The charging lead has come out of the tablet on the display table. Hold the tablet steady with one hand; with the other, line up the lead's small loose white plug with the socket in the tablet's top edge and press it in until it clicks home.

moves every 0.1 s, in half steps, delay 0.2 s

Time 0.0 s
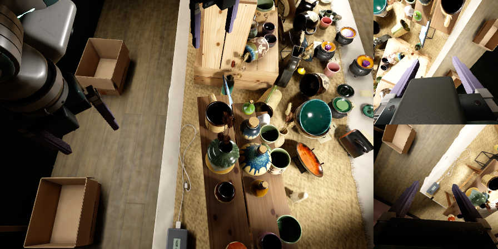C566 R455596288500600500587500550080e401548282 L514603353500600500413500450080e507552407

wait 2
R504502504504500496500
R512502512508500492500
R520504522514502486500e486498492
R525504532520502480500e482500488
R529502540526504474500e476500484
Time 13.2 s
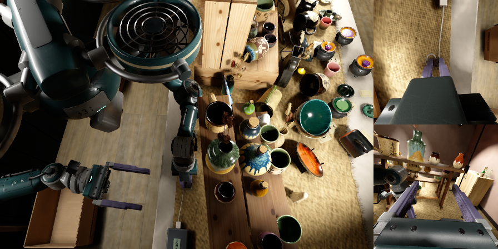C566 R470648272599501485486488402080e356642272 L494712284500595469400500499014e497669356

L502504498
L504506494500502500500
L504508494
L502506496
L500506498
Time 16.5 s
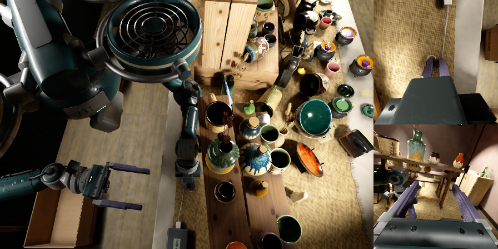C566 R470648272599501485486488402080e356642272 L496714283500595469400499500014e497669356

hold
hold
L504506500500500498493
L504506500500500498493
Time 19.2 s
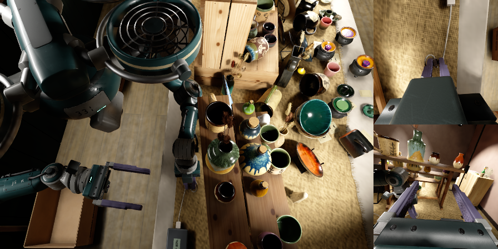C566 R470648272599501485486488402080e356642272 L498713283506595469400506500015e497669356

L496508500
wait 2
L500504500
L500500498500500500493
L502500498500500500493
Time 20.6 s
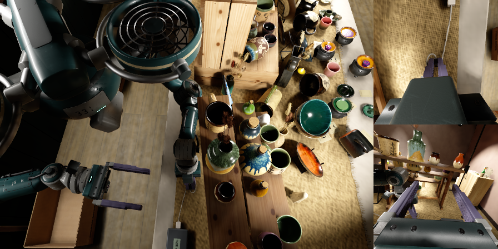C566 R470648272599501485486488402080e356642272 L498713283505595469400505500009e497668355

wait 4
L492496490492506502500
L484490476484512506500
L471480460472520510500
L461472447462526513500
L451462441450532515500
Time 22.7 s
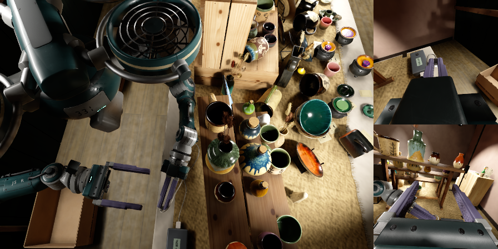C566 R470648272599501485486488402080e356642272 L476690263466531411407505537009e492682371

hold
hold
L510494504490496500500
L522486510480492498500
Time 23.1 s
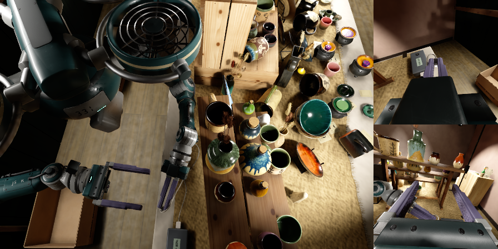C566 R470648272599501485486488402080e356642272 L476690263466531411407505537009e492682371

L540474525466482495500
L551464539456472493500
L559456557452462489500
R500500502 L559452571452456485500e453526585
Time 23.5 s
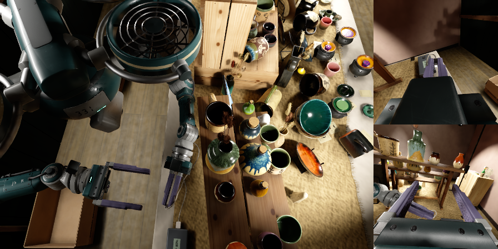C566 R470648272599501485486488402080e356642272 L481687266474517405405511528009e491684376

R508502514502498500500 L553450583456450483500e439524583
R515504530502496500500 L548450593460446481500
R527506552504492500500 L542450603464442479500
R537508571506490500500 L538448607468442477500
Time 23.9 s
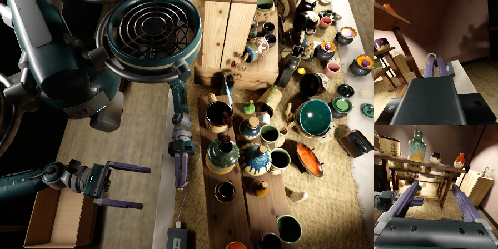C566 R471648273599501486486489402080e357642272 L492678280503489401403524494009e483688392

R545510583506486500500 L534450611472440478500
R547510589506486500500 L532452613474440476500
R548510591506486500500 L530454617476438476500
R548510591508486500500 L528454616476438476500
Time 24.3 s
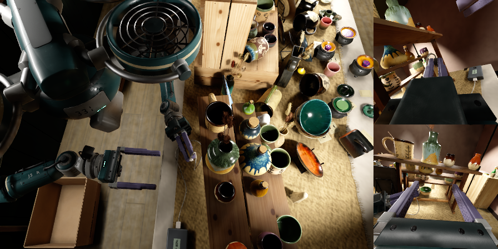C566 R479650287600502494494492401080e365643272 L500669300536467413418532453009e470689406

R553510587508486500500 L526456618478438476500e448496521
R557508583506486500500 L526458616480438476500
R563508579506488500500 L532460615480438478500
R569506573504490500500 L538464609478438482500
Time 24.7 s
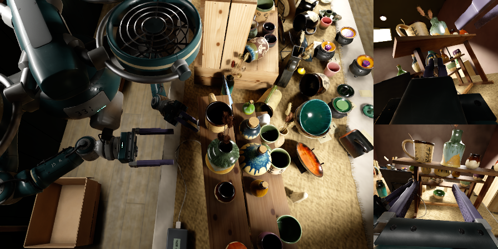C566 R489652304600502503503497400080e379646273 L506660323560449439449534421009e458688413

R577506561504492502500 L544474593478440488500
R585502547502494500500 L549482575480444496500
R591500532502496500500 L551490553482454504500
R592500522 L547496533486466510500
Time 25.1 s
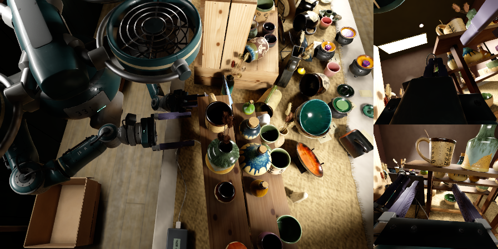C566 R503653317600502509509500400080e395648280 L514654343572436474488526404009e450690411

R588502515 L538500517490476512500
R576502511 L528502504494486510500
R558504507 L514504500496494506500
R544504503 L506502500498498502500
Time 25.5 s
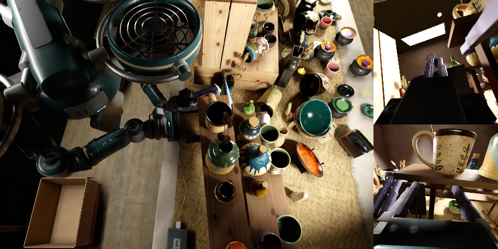C566 R521653321599502511511500401080e409649290 L523653349579439496509517402009e447694399

R530504501
R520504500
R510502500
hold
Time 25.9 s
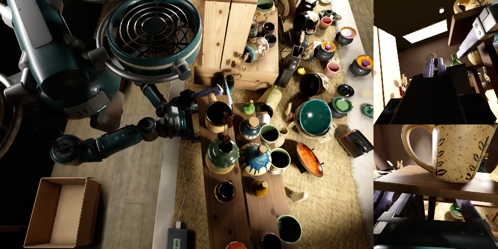C566 R529654322599502511511500401080e416649299 L524654349580440498510516402009e446695396

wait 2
R502502498
R504504500
R504504500
R504506500
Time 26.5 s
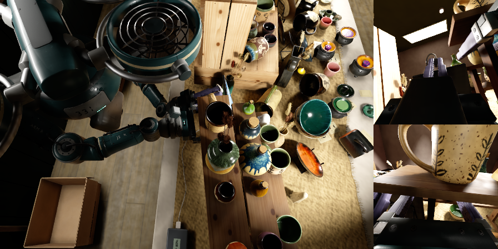C566 R530654322599502511511500401080e417649300 L524654349580440498510516402009e446695396

R504506500
R504506500
R502504500
R502504500
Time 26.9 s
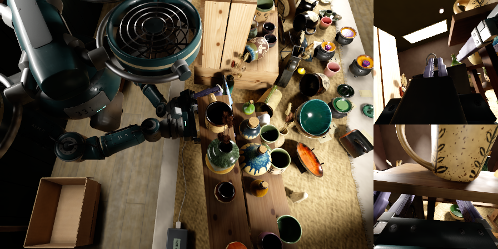C566 R531655322599502511511500401080e417650302 L524654349580440498510516402009e446695397

R500504500
R502506500
R502506500
R502506500
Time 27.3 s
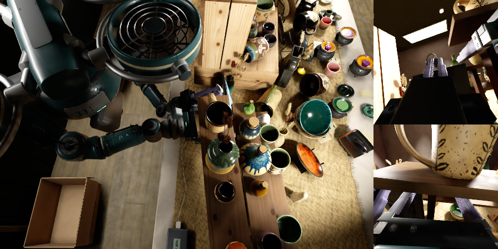C566 R531656322599502511511500401080e417651302 L524654349580440498510516402009e446695397

R500500500
hold
hold
hold
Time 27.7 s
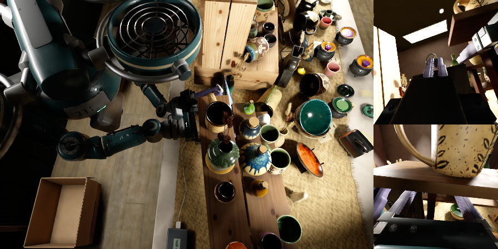C566 R531656322599501511511501401080e417652303 L524654349580440498510516402009e446695397

hold
hold
hold
R500502500
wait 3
L504500502
L508500504500498498500
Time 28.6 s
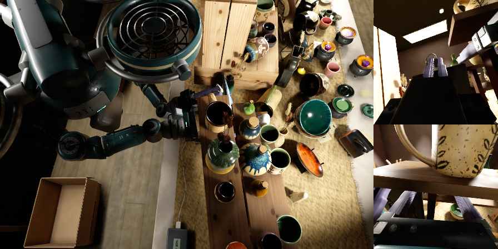C566 R531656322599501511511501401080e417652303 L524654349580440498510516402009e446695397

L510500504
L512502504
L510502504
L506502502
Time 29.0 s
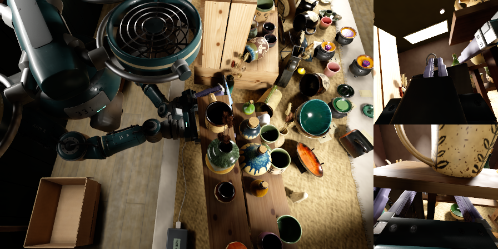C566 R531656322599501511511501401080e417652303 L525654349579439499511516402009e447695396

R500502500 L502502502
L502504500
L502504500
hold
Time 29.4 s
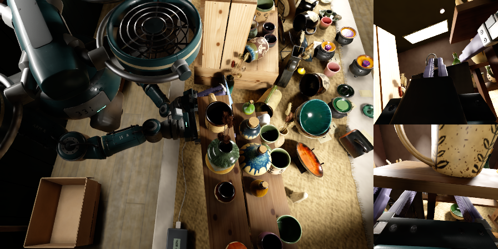C566 R531656322599501511511501401080e417652303 L526654350579439499511516402009e448695396

L500502500
L500504500
hold
L502504500
hold
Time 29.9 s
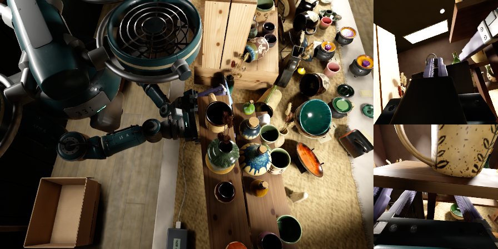C566 R531657322599501511511501401080e417652303 L527655350579439499511516402009e448695396

R500500500500500500500 L500500500
hold
hold
hold
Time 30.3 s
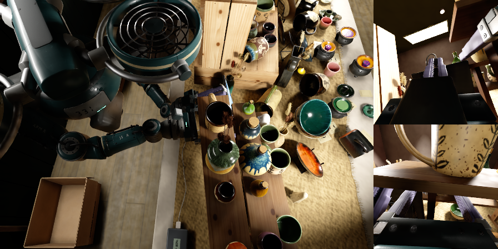C566 R531657322599501511511501401080e417652303 L527655350579439499511516402009e449695396

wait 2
R500502500 L500500498500498502500
L500498498
R500504500 L500498494500498502500
L498500494
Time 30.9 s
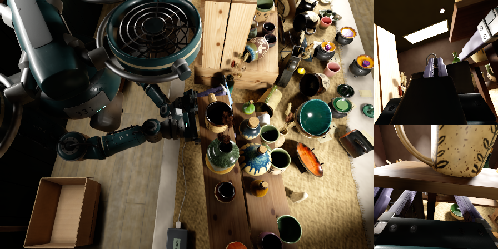C566 R531656322599501511511501401080e417652303 L527655350580440499511516402009e448695396

L500502492
R500504500 L500502492
L500502492
L500502492
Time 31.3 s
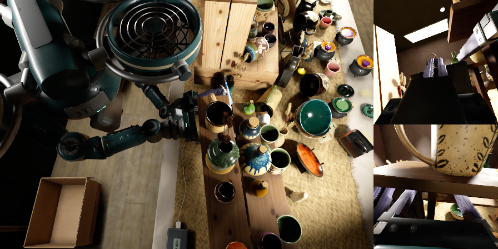C566 R531657322599501511511501401080e417652303 L527655348580440500512516402009e448696395

hold
L502502494
hold
hold
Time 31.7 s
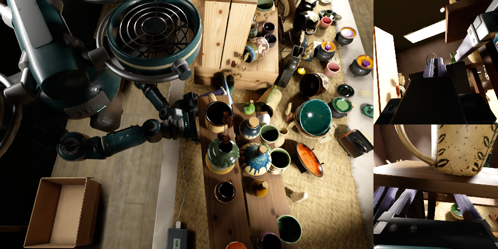C566 R531657322599501511511501401080e417653303 L527655347580440500512516402009e448696393

L500502500
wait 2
L500500500
L500498500498500500500
L500498500494502500500
L500496500492502500500
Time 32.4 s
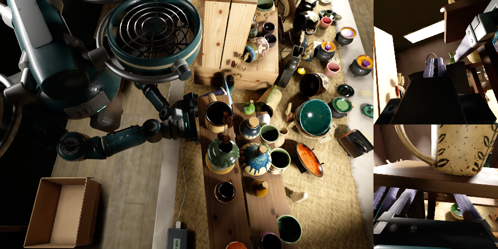C566 R531657322599501511511501401080e417653303 L527655347580440500512516402009e448696393

L500496500492504500500
L500496500492502500500
hold
L500500500
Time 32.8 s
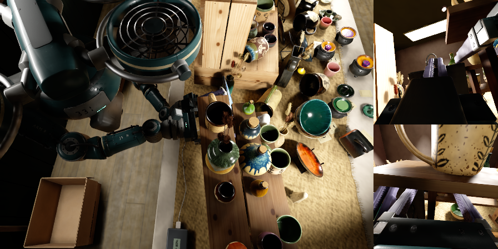C566 R531657322599501511511501401080e417653303 L527655347580440501510512401009e448696392

hold
hold
L500500502498502498500
L498502504496502498500
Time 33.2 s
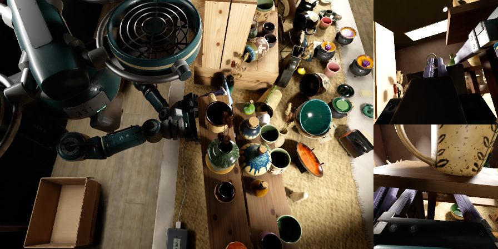C566 R531657322599501511511501401080e417653303 L527654347580440502510510401009e448696391

L498502506494502500500
L498502506494502500500
L498500504494502500500
L500502502
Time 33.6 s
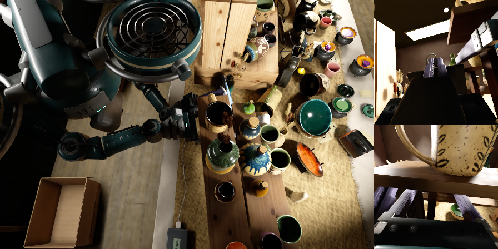C566 R531657322599501511511501401080e417653303 L527655347580440503509507401009e449696392

L500500502498500500500
hold
hold
hold
L500502500
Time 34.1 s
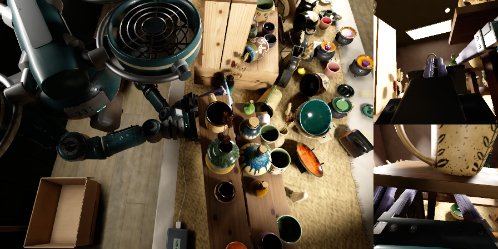C566 R531657322599501511511501401080e417653303 L526655348580440504509505400009e449696392

hold
L500502500498500500500
L502502500496502500500
L502504500494502500500
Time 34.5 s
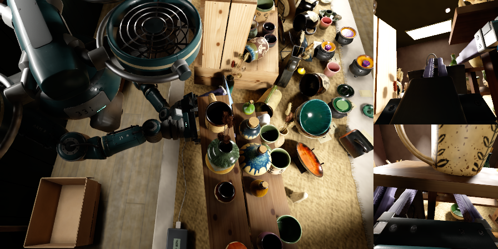C566 R531657322599501511511501401080e417653303 L526655348580440504509505400009e449696392

L502504500492502500500
L502506500494502500500
L502508500
L502510500
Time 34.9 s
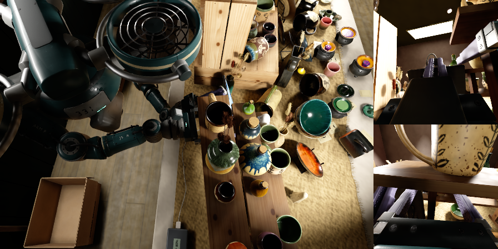C566 R531657322599501511511501401080e417653303 L527655348579440506508501400009e449697391

L502512500
hold
R500504500
hold
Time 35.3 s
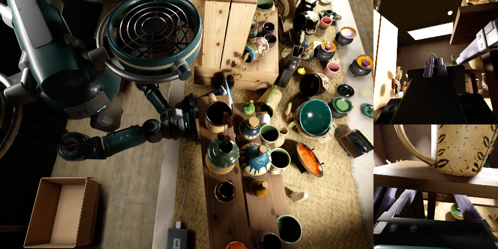C566 R531657322599501511511501401080e417653303 L527655348578438506507500400009e450697391

hold
L500508500
L500504500
L498502500502500506500
L498498500506498504500
L498498498512496502500
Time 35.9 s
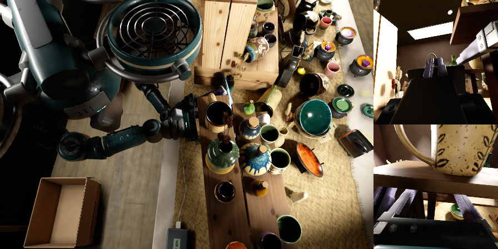C566 R531657322599501511511502401080e417653303 L527655348579439506507500400009e450697391

L500496498518494502500
L500498498520494500500
L500500498516496500500
L500502498510498500500
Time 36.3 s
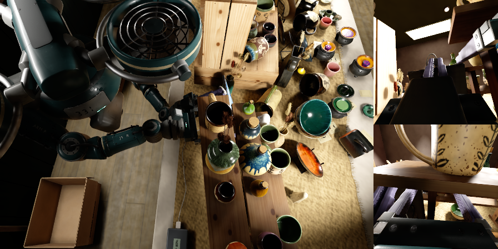C566 R531657322599501511511502401080e417653303 L527655348580441503510509401009e448696392

L502502500
hold
L500504500
hold
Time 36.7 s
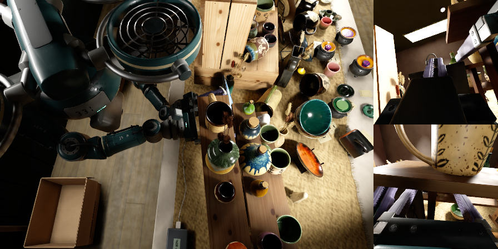C566 R531657322599501511511501401080e417653303 L527655347580440500511515402009e448696393

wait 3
L500502498
hold
hold
L500500498498500500500
L498498498494502500500
L498496500484504500500
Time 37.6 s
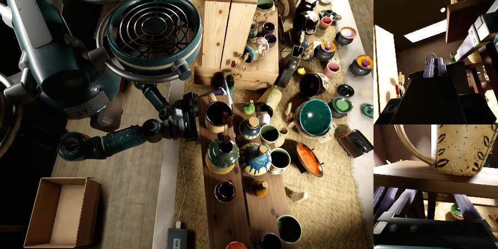C566 R531657322599501511511501401080e417653303 L527655347580440500511515402009e448696393

L498496502476508500500
L500498502470510498500
L500500502468510497500
L500500502472508498500
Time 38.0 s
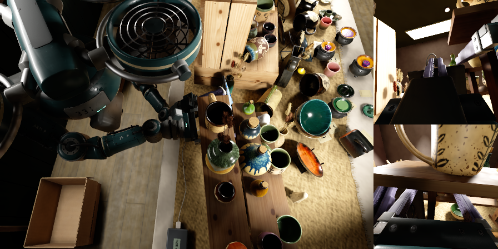C566 R531657322599501511511501401080e417653303 L526655347580440504508503400009e448697391

L500502502478506498500
L502502504488504500500
L500502504494502500500
L500502504
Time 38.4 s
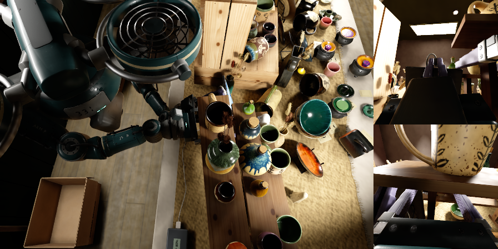C566 R531657322599501511511501401080e417653303 L526655347580440511503486401009e450697388

L498504504
Le506500508
L500502504
L500502504
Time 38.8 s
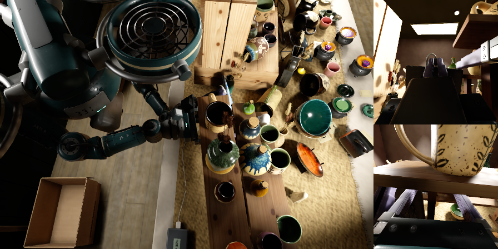C566 R531657322599501511511501401080e417653303 L526655348580441511502485401009e450697389

L500502506
hold
hold
hold
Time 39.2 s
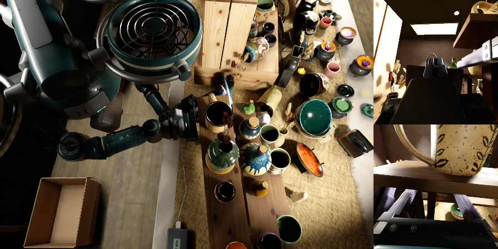C566 R531657322599501511511501401080e417653303 L526655348580441511502485401009e450697390

L500502504506498500500
L500502502512496502500
L500502500516494502500
L500504500514494502500
L500506500512494500500
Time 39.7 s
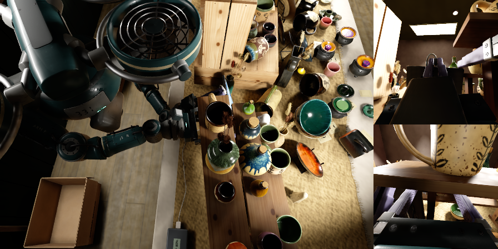C566 R531657322599501511511501401080e417653303 L526655348580440509503488401009e450697391

L502508500510496502500
L502510500
L502512500
L502516500
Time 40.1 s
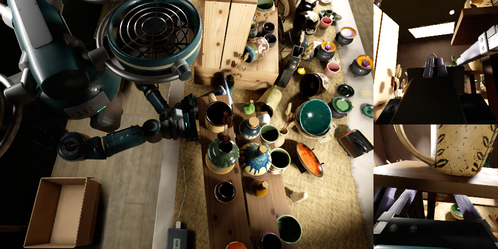C566 R531657322599501511511501401080e417653303 L526655348579439507506496400009e450697391

L504518500
L504520500502500504500
L504520500
L504522500
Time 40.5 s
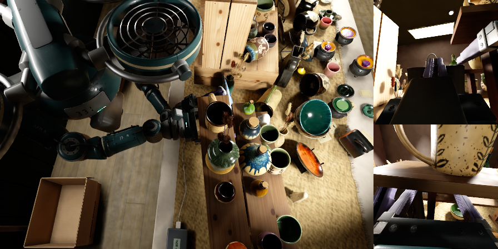C566 R531657322599501511511501401080e417653303 L527656348578438507506497400009e450697391

hold
L502520500
hold
hold
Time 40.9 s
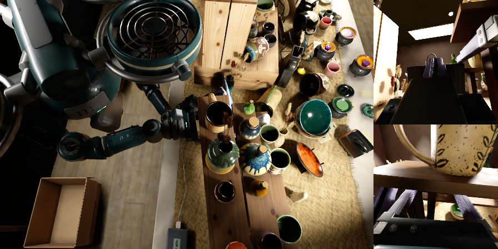C566 R531657322599501511511501401080e417653303 L527657348578437506506498400009e451697392

L502514500
L502510500
L500506500
L500502500
L500500500
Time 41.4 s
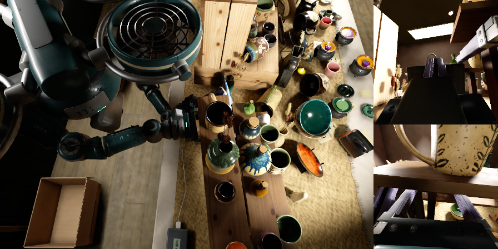C566 R531657322599501511511502401080e417653303 L527657348579438506506498400009e451697392

L500498500
hold
hold
hold
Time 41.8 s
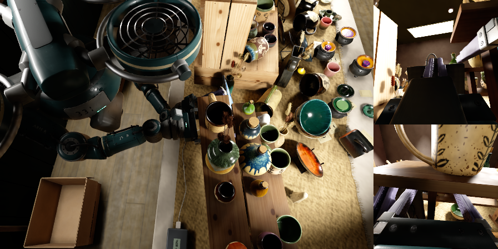C566 R531657322599501511511502401080e417653303 L527657348580440506506498400009e450697391

hold
L500498500500500500512
hold
hold
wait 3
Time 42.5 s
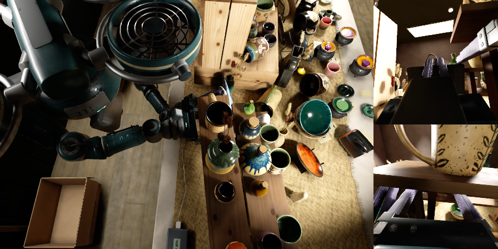C566 R531657322599501511511501401080e417653303 L527656348580441506506498400018e449697391

hold
hold
L494504500
L488508500
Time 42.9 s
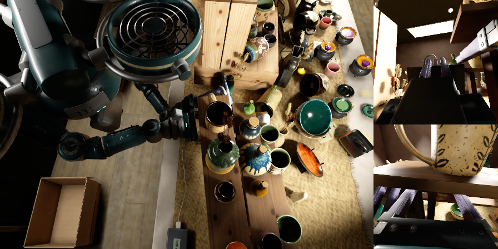C566 R531657322599501511511501401080e417653303 L527656348580440506506498400021e449697391

L478516500
L466524497
R500500500 L456528497
R500496500 L448526499
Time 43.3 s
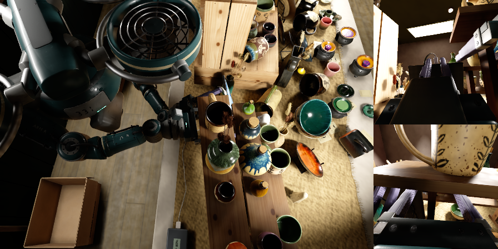C566 R531657322599501511511501401080e417653303 L524658348580440506506498400021e448696392

R494490498 L448518501
R486488498 L454510501
R470490496 L464506501
R452494493 L474504502
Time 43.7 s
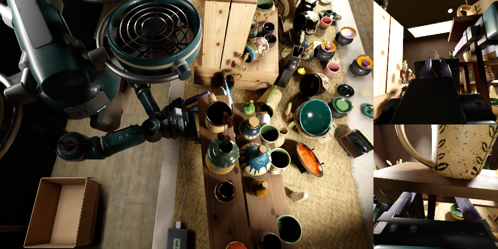C566 R530656322599501511511501401080e417651302 L515663348580441506506498400021e443695394

R438498491 L484504502
R432498491 L492502500
R434498493
R440498493
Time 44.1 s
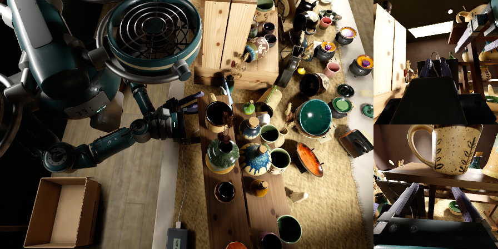C566 R521655321599502510510501401080e412650294 L510663348580440506506498400021e439694395

R454498493
R468498495
R482498498
R492500500
